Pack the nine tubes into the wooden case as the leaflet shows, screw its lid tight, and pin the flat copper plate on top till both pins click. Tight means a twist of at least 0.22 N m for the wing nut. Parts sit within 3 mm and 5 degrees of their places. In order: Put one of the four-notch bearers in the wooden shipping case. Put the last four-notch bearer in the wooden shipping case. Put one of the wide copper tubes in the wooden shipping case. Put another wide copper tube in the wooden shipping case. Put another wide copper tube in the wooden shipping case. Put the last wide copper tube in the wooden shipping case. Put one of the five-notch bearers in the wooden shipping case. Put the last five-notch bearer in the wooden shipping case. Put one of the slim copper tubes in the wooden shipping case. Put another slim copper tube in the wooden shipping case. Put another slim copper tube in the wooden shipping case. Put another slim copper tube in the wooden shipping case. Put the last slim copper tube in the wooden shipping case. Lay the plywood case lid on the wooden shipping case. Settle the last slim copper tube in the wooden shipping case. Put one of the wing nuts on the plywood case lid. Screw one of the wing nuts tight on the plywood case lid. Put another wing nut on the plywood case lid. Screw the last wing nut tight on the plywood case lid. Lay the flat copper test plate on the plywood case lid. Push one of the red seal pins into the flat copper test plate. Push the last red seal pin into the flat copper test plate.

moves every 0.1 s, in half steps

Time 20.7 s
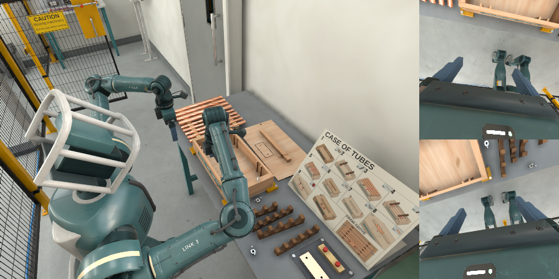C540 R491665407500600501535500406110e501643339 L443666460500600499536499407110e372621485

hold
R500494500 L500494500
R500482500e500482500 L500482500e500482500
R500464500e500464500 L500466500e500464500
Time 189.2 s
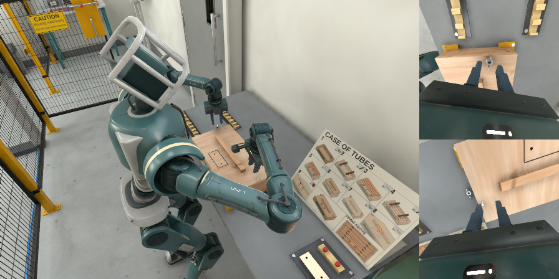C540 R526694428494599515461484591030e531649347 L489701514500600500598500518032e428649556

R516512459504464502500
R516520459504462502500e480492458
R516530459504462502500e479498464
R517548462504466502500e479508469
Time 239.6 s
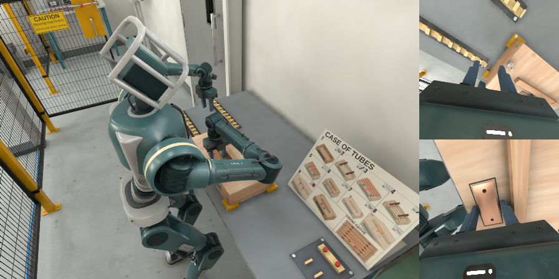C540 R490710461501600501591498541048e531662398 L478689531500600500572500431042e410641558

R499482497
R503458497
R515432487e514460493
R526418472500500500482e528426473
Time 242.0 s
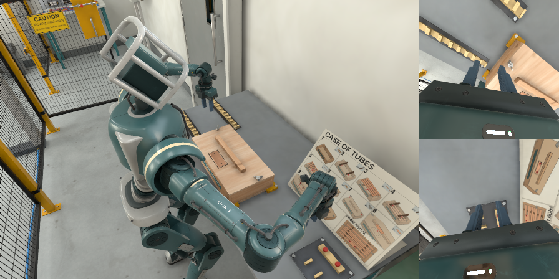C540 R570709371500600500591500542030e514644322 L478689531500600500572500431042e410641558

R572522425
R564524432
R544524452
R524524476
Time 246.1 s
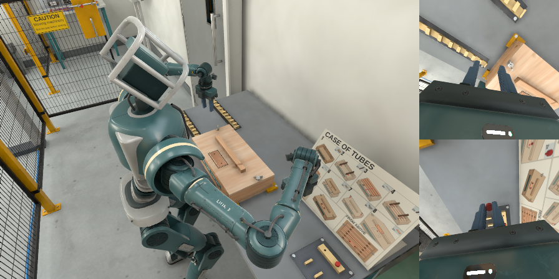C540 R555693388501600500591499542014e516642323 L478689531500600500572500431042e410641558

R429500584
R430500582
R431500585e540504551
R431500585e543506561
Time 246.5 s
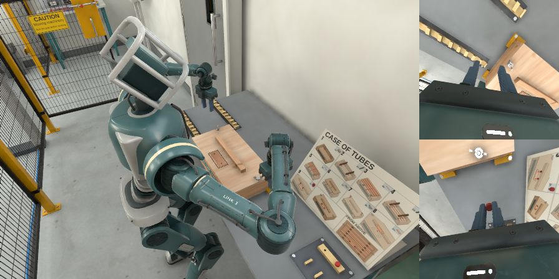C540 R539693406501600500591500542014e524644333 L478689531500600500572500431042e410641558

R431500585
R429500584
R429500584
R431500583
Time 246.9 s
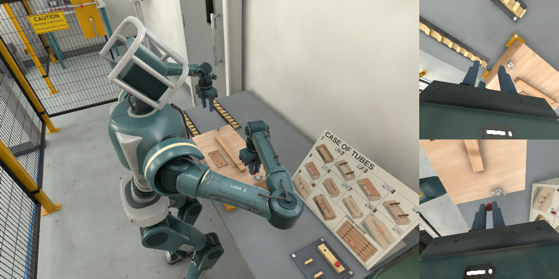C540 R525693422501600500591500542014e533647351 L479689531500600500572500431042e410641558

R431500585
R429500584e520508606
R429500584e512504609
R431500583e501504613
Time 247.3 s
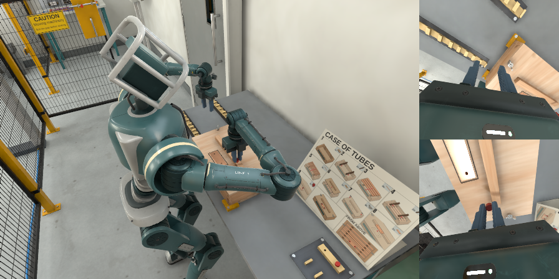C540 R508693443500600500591500542014e537649375 L478689531500600500572500431042e410641558

R431502585e494502614
R429504584e485504610
R430508582
R437520577
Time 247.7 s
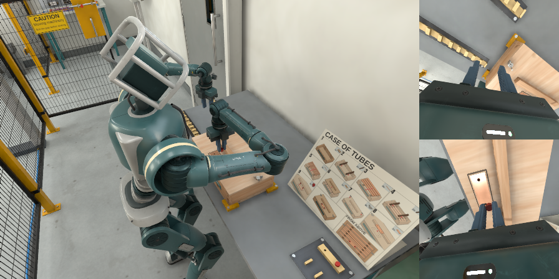C540 R493694461500600499591500542014e534650400 L479689531500600500572500431042e410641558

R446532566
R463536543
R482534520
R495520506
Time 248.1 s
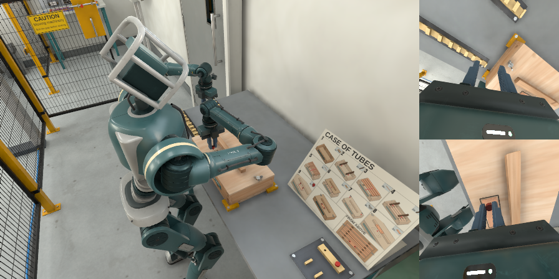C540 R484702471500600499591500541014e528654411 L478689531500600500572500431042e410641558

R499506502
hold
hold
R501500498
hold
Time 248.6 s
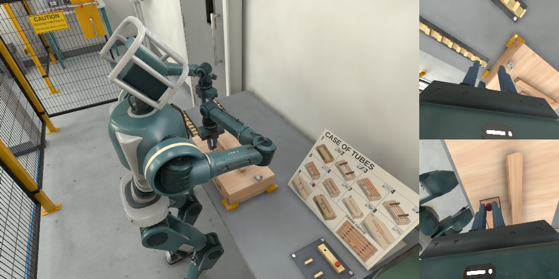C540 R484703471500600500591500542014e528654411 L478689531500600500572500431042e410641558

hold
hold
R505506494
R508510486
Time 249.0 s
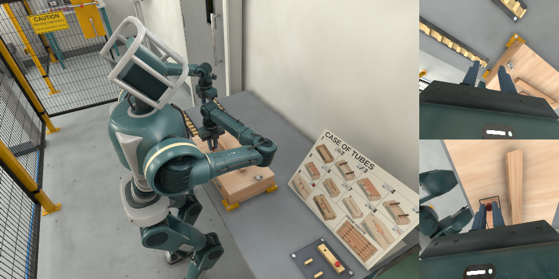C540 R485703470500600500591500542014e528655410 L478689531500600500572500431042e410641558

R506512487
R504510491
R502510496501500498500
R501510498
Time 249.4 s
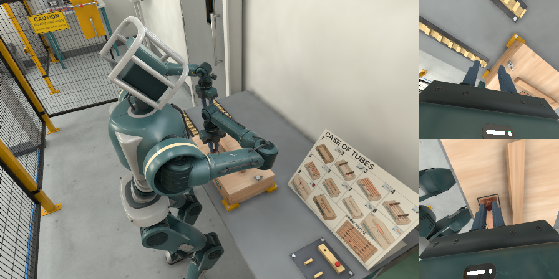C540 R486706469501600500591499542014e529656408 L478689531500600500572500431042e410641558

hold
hold
hold
R501508498
R501514498
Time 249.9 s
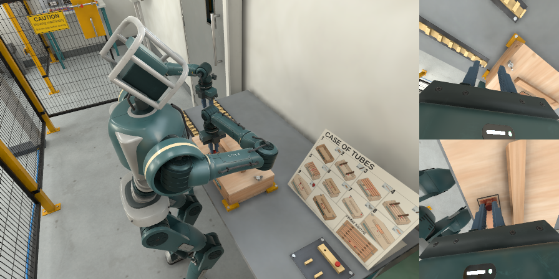C540 R486706469501600501591499542014e529656408 L478689531500600500572500431042e410641558

R501518498
R501520498
R501522498
R501526498
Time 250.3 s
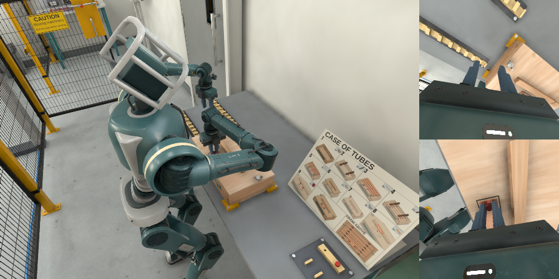C540 R486708469501600501591499542014e529657408 L478689531500600500572500431042e410641558

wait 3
R501512498
R501506498
R501500498
R501496498500500500516
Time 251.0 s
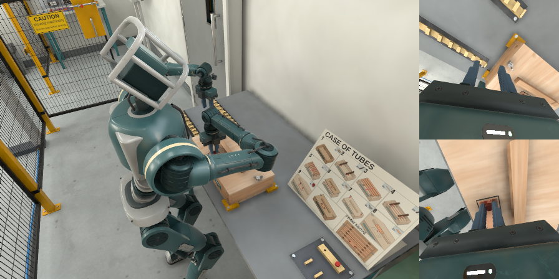C540 R486708469501600501591499542014e529657408 L478689531500600500572500431042e410641559

R501494498
hold
hold
hold
hold
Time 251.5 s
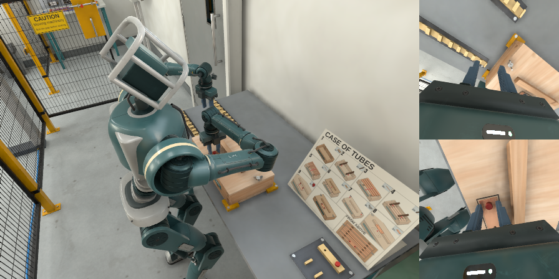C540 R486708468501600501591499542030e529657407 L478689531500600500572500431042e410641558

R499498502
R500480500
R503458497
R514436484
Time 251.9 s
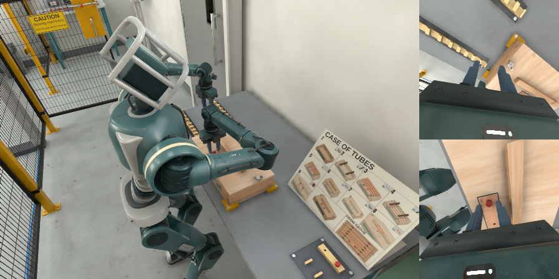C540 R486703468501600501591499542030e530655408 L478689531500600500572500431042e410641558

R528428467
R545440444
R558464425
R566486418497500501500
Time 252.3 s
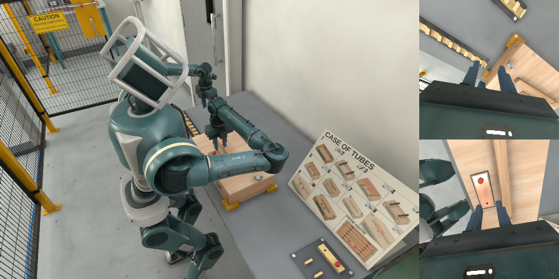C540 R495690457501600501591499541030e535649395 L478689531500600500572500431042e410641558

R569502415
R568512414
R568518414
R567520416
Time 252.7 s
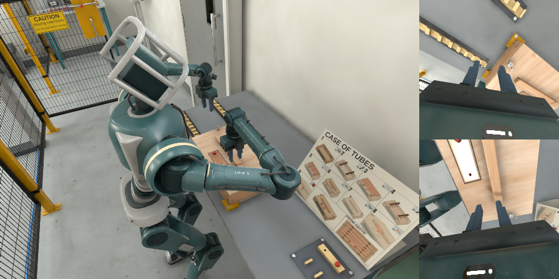C540 R510692438500600501591499542030e537649369 L478689531500600500572500431042e410641558

R566518418
R567518416e471488390
R569518417
R569518417
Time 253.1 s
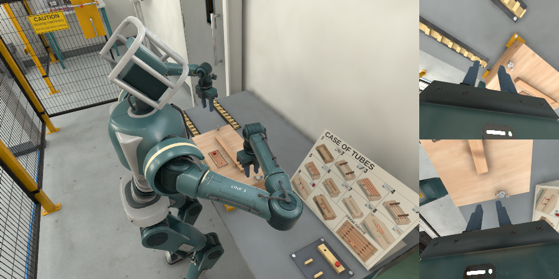C540 R525696420500600501591499542030e531648345 L478689531500600500572500431042e410641558

R567518416
R568518414
R569518417
R568518419500500500500
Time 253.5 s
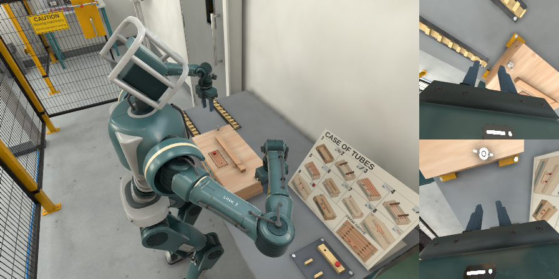C540 R538699404501600500591499542030e521646329 L478689531500600500572500431042e410641558

R567518416
R568518414
R567518416
R569518417
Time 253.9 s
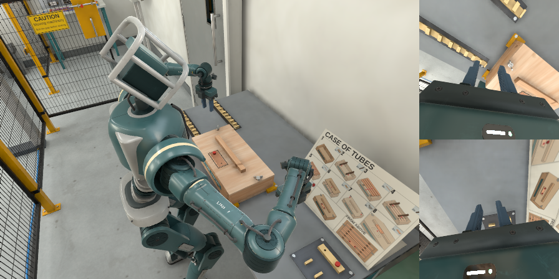C540 R555704383500600501591500542030e513644321 L478689531500600500572500431042e410641558

R569518417
R569518417
R569518417
R567520416e504496502
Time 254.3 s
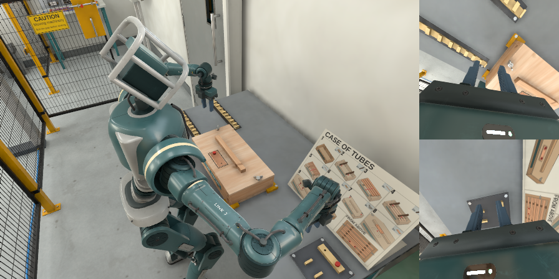C540 R570708365500600501591500542030e511644318 L478689531500600500572500431042e410641558

R566520418
R567518421498500499500
R558520430
R539524452
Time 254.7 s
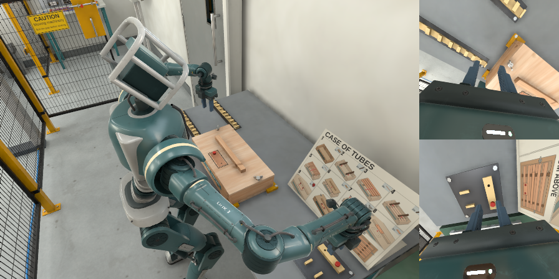C540 R583712347500600500591500542030e514645321 L479689531500600500572500431042e410641558

R520524476
R508514493
hold
R501500503500500500500
hold
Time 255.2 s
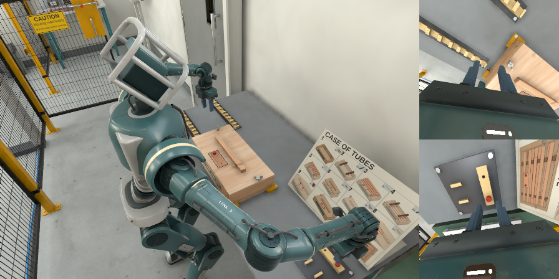C540 R586715344500600500591500542030e516646323 L478689531500600500572500431042e410641559

hold
hold
hold
R500518500
R498536499501500498500
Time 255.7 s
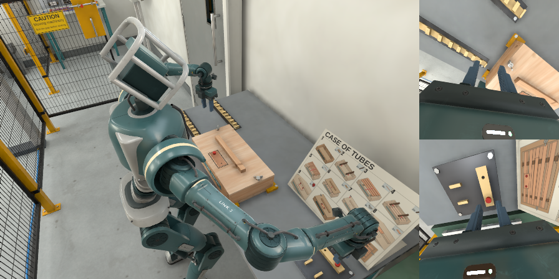C540 R586718344500600500591500542030e516647323 L478689531500600500572500431042e410641558

R498544499
R499542497
R500534500
R500524500
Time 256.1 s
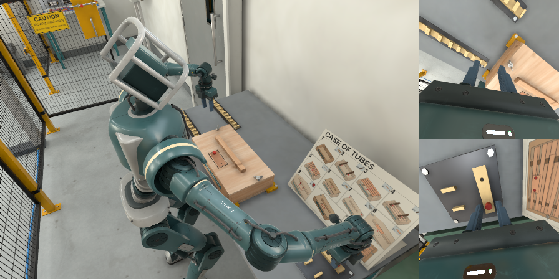C540 R586726344501600500591499542030e516649324 L479689531500600500572500431042e410641559

hold
hold
R500500500
R500500500500500500477
hold
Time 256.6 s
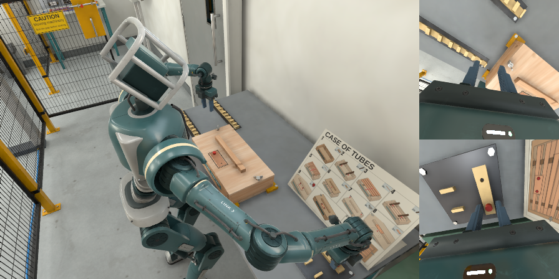C540 R586727344501600500591499542025e516650325 L478689531500600500572500431042e410641559

hold
hold
hold
hold
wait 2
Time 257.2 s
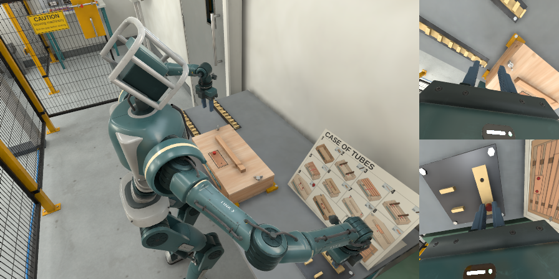C540 R586727344501600500591499542014e516650325 L478689531500600500572500431042e410641559

R500478500
R499454502
R495428506
R488412517
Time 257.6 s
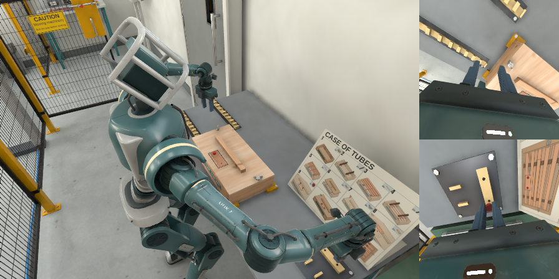C540 R585715345501600500591499542014e515647323 L479689531500600500572500431042e410641559

R473410531
R458420549
R443440567
R434460578e488482488
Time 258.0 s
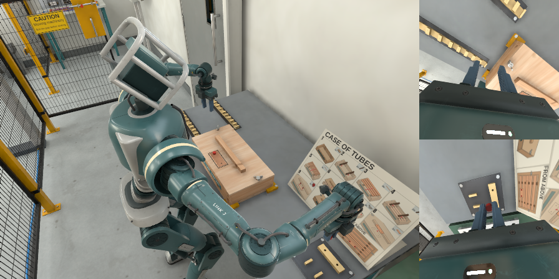C540 R577701355501600500591499542014e511642318 L478689531500600500572500431042e410641558

R430482582
R429494584
R426504585
R425504587
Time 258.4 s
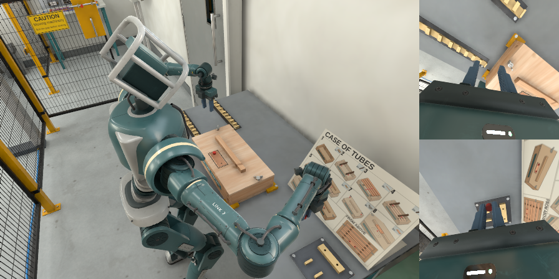C540 R562698373501600500591499542014e510641318 L478689531500600500572500431042e410641558

R428504586
R428504586
R429504584
R426504585e538510542
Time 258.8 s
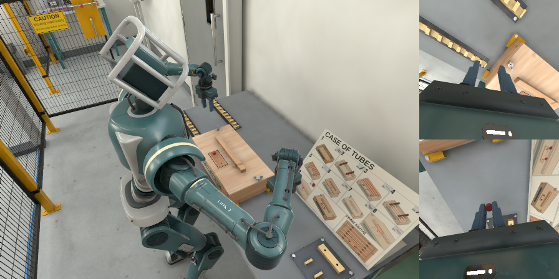C540 R544699394501600500591499541014e515644323 L478689531500600500572500431042e410641558

R426504585
R429502584
R429504584
R429504584
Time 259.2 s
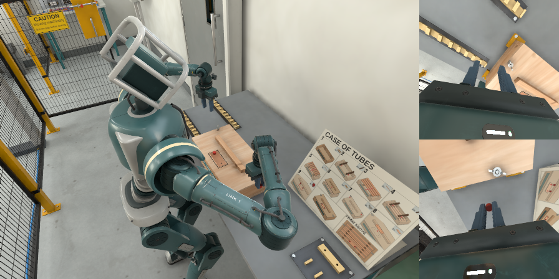C540 R528700412501600500591499542014e525647335 L478689531500600500572500431042e410641558

R429502584
R429502584e541518598
R429504584e535516606
R429502584e527516615
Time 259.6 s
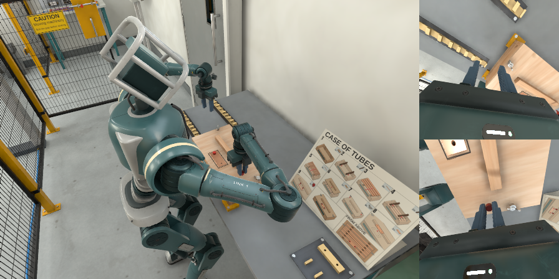C540 R512701431501600500591499542014e534652356 L478689531500600500572500431042e410641558

R429502584
R429504584
R433504579
R438504573
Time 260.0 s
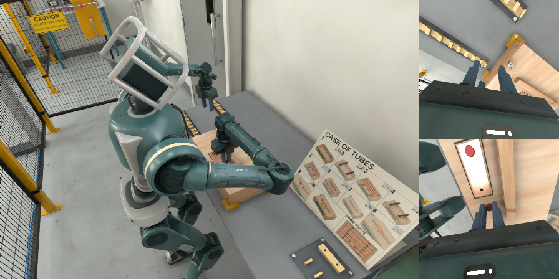C540 R497701449501600500591499541014e536656382 L478689531500600500572500431042e410641558

R454506554
R472506533
R486504516
hold
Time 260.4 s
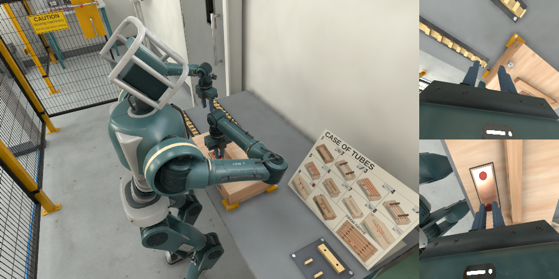C540 R492702455500600500591499542014e534657394 L479689531500600500572500431042e410641558

hold
hold
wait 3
R505506494
R508514486
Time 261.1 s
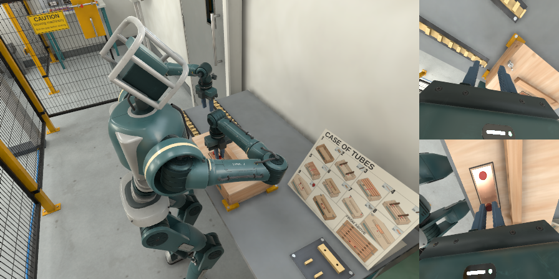C540 R492703454500600500591499542014e534658393 L478689531500600500572500431042e410641558

R508514488
R505510494
R502510496
R499510497
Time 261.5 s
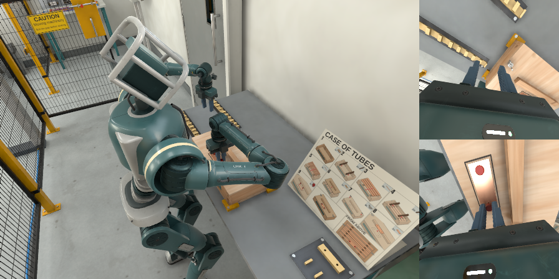C540 R493705453500600500591499541014e534659390 L478689531500600500572500431042e410641558

hold
R500502500
hold
hold
R500508500
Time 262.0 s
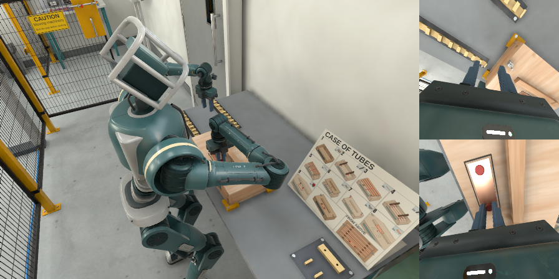C540 R493706453500600500591499542014e534659390 L478689531500600500572500431042e410641558

R500514500
R500516500
R500518500
R500522500
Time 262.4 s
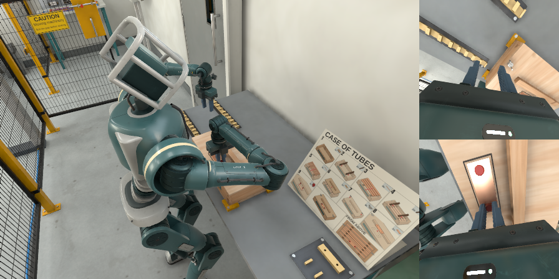C540 R493708453501600500591499542014e534660390 L478689531500600500572500431042e410641558

R500526500
R500518500
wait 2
R500512500 L502500501
R500506500
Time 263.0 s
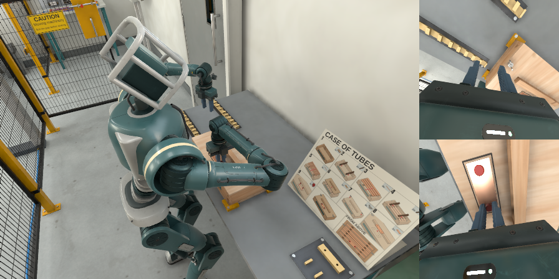C540 R493709453501600500591499542014e533660390 L478689531500600500572500431042e410641558

R500500500
R500496500500500500516
R500494500
hold
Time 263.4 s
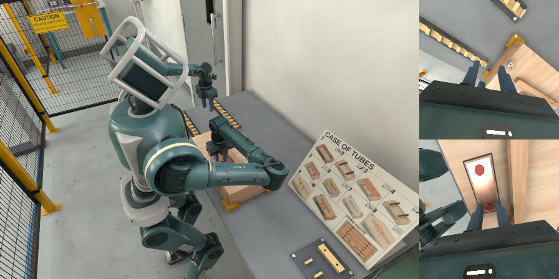C540 R493708452501600500591499542028e534660390 L479689531500600500572500431042e410641559

hold
R500498500
R500484500
R500466500500500500540
